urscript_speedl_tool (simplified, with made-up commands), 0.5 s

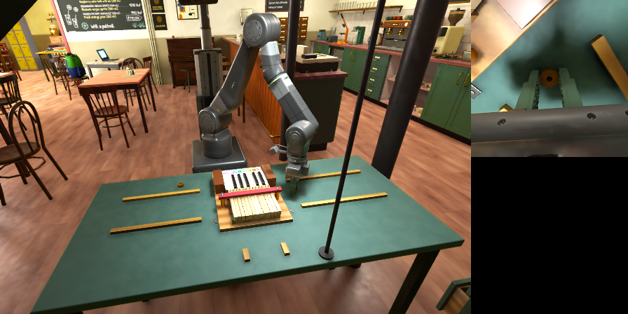R 202 559 745, 0 100 0, 43 0 90, 24. Base. Camera 1323, -2 49 87, 100 3 0

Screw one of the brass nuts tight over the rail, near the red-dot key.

speedl(in_tool([0.001, 0.000, -0.053, 0.00, 0.00, -0.06]), a=5)
rq_move(255)
set_base([0.000, 0.000, 0.000])
